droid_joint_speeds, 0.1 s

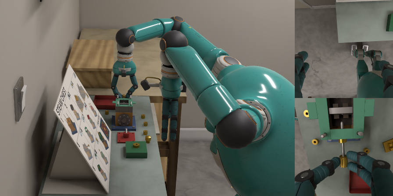R joints 134 82 -90 109 110 -89 49, 486 -238 88, 0 -1 -100, 99 10 0, 10, tips 0 -14 145, 12 13 147, -12 13 146. L joints 143 106 -67 125 -48 113 -30, 316 309 220, 0 -1 -100, 0 -100 1, 126, tips 0 75 145, 12 -74 147, -12 -74 147. Torso joints 352. Camera 350 1574 792, 2 -93 -36, -100 -4 4

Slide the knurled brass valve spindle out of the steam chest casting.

[0.00, 0.00, 0.00, 0.00, 0.00, 0.00, 0.00, 0.92, 0.000, -0.026, 0.006, 0.000, 0.030, 0.005, 0.000, 0.025, 0.005, 0.00, 0.00, 0.00, 0.00, 0.00, 0.00, 0.00, 0.00, 0.000, 0.000, 0.000, 0.000, 0.000, 0.000, 0.000, 0.000, 0.000, 0.000]
